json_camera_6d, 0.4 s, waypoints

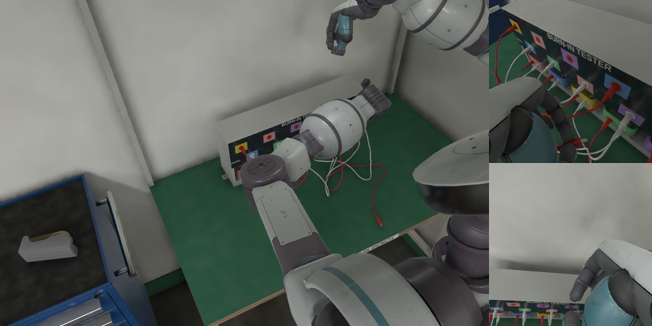R 248 -311 1155, -20 80 57, -9 -59 80, 6, tips 24 39 133, 26 78 135, 9 54 93. L 341 -85 1443, 34 39 85, 94 -21 -28, 0, tips 24 -46 133, 29 -69 135, 9 -56 79. Base. Camera 1190, -8 -68 -73
{"right": {"position": [0.248, -0.311, 1.155], "rotation": [-0.976, -0.106, -0.189, -0.091, -0.589, 0.803], "gripper": 0.006, "thumb": [0.024, 0.039, 0.133], "index": [0.026, 0.078, 0.135], "middle": [0.009, 0.054, 0.093]}, "left": {"position": [0.341, -0.085, 1.443], "rotation": [-0.070, -0.895, 0.441, 0.937, -0.211, -0.279], "gripper": 0.000, "thumb": [0.024, -0.046, 0.133], "index": [0.029, -0.069, 0.135], "middle": [0.009, -0.056, 0.079]}, "base": [0.000, 0.000, 0.000]}

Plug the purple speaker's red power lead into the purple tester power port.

{"right": {"position": [0.247, -0.311, 1.155], "rotation": [-0.976, -0.106, -0.188, -0.091, -0.589, 0.803], "gripper": 0.007, "thumb": [0.024, 0.038, 0.133], "index": [0.027, 0.078, 0.135], "middle": [0.009, 0.055, 0.092]}, "left": {"position": [0.248, -0.095, 1.434], "rotation": [-0.416, -0.805, 0.424, 0.850, -0.510, -0.134], "gripper": 0.000, "thumb": [0.026, -0.061, 0.125], "index": [0.030, -0.054, 0.127], "middle": [0.009, -0.056, 0.079]}, "base": [0.000, 0.000, 0.000]}
